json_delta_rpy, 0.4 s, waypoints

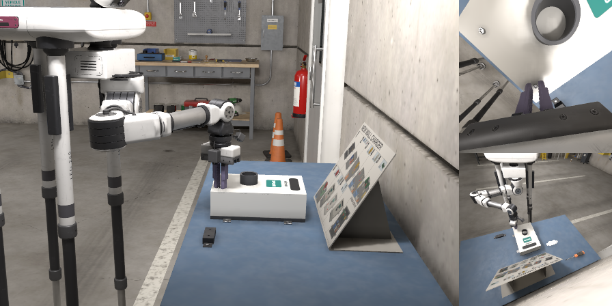R 572 -39 101, 0 1 -100, 96 -26 0, 13. Base. Camera 1007 -1516 584, -26 94 -24, 96 27 1

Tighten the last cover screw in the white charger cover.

{"arm": {"position": {"x": -0.1, "y": 0.1, "z": 1.0}, "rotation": {"roll": -0.1, "pitch": -0.2, "yaw": 10.1}, "grip": 0.20}}
